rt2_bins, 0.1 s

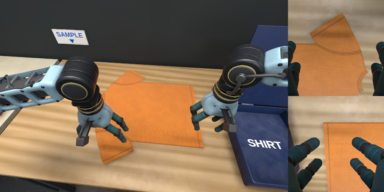R 381 -167 973, 0 0 -100, -1 100 0, 46, tips 19 -31 131, 19 31 131, -19 31 131, -19 -31 131. L 324 154 961, 0 0 -100, -1 100 0, 112, tips 19 66 131, 19 -66 131, -19 -66 131, -19 66 131. Base. Head 6 49. Camera 131 8 1367, 65 7 -75, 10 -100 0

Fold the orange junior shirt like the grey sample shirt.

0 127 127 127 128 128 128 150 128 128 128 128 128 128 128 128 128 128 128 128 128 128 128 128 128 128 0 128 128 128 128 128 128 128 128 128 128 128 128 128 128 128 128 128
